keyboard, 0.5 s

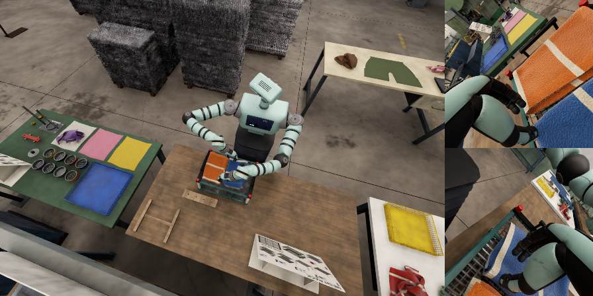R 90 1110 612, 0 100 0, 95 0 -30, 30, tips 13 18 104, 17 61 105, 3 61 105. L 40 1109 446, 0 100 0, 99 0 -13, 30, tips 13 -18 104, 18 -61 105, 3 -61 105. Base. Camera 2125, 2 85 53, 100 -2 0

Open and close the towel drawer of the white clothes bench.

R> a1 r14 e2 L> d10 r14 s2
